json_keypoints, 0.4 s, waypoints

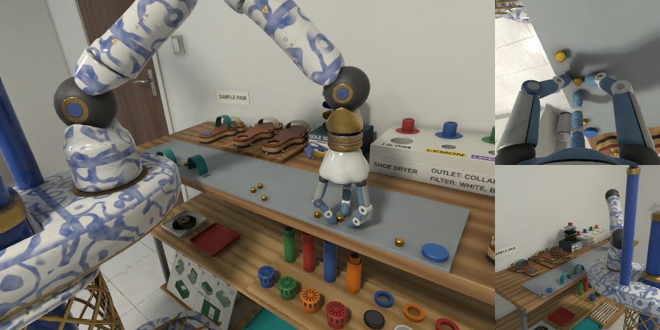R 319 -426 23, 0 0 -100, 71 -70 0, 27, tips 0 -21 147, 19 11 147, -19 11 147. Base. Camera -159 -640 370, 66 64 -40, 66 -74 -10
{"arm": {"points": [318.9, -425.9, 142.9, 302.1, -409.8, 22.8, 335.5, -443.0, 22.9], "thumb": [0.0, -21.1, 146.7], "index": [19.0, 10.9, 146.6], "middle": [-18.7, 10.9, 146.7]}, "base": [0.0, 0.0, 0.000]}

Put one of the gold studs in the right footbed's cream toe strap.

{"arm": {"points": [318.9, -425.9, 142.4, 303.8, -411.5, 22.3, 333.7, -441.2, 22.4], "thumb": [0.0, -17.8, 146.7], "index": [16.0, 9.4, 146.6], "middle": [-15.7, 8.9, 146.7]}}
